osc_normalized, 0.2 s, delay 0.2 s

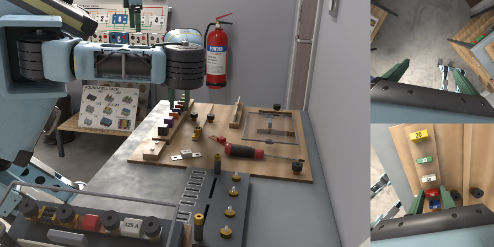R 466 -80 844, 0 0 -100, 87 -49 0, 39. L 418 369 1046, 0 0 -100, 0 -100 0, 110. Base. Camera 128 -1147 1255, 29 87 -39, 95 -32 0

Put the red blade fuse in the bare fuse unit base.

[0.000, 0.000, 0.000, -0.002, -0.007, 0.007, 1.00, 0.000, 0.000, 0.000, 0.000, 0.000, 0.000, -1.00, 0.000, 0.000, 0.000]
